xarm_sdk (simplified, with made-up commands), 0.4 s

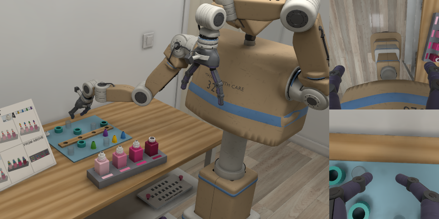R 190 -808 69, 0 -55 -84, -100 1 0, 37, tips 0 -27 146, 0 26 146. L 283 19 509, 0 0 -100, 0 -100 0, 126, tips 0 75 146, 0 -74 147. Base. Camera 1166 674 973, -66 -61 -44, -70 71 7
right.set_servo_cartesian([189.7, -807.5, 68.7, 180.0, -33.1, -90.5])
right.set_gripper_position(248)
right.move_thumb(0.0, -27.0, 146.0)
right.move_index(0.0, 26.4, 146.4)
left.set_servo_cartesian([283.3, 19.2, 509.0, -179.9, 0.1, 0.0])
left.set_gripper_position(850)
left.move_thumb(0.0, 74.6, 146.0)
left.move_index(0.0, -74.0, 146.6)
base.move(0.0, 0.0, 0.0)

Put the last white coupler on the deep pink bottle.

right.set_servo_cartesian([188.1, -807.6, 68.8, 179.9, -33.1, -90.4])
right.set_gripper_position(253)
right.move_thumb(0.0, -26.3, 146.0)
left.set_servo_cartesian([281.1, 18.9, 509.4, -179.9, 0.0, 0.0])
base.move(24.5, -0.1, 0.0)
